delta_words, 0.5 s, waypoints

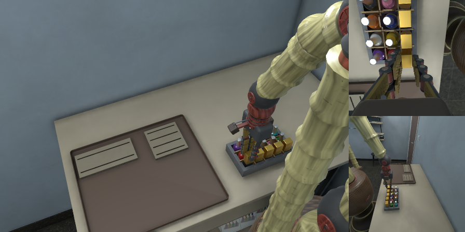R 222 907 609, 1 100 0, 37 0 -93, 20. Base. Camera 1011, -3 76 65, 100 3 0

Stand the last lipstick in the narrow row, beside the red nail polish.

R right 1 down 12 near 1 tipleft 1 open 15
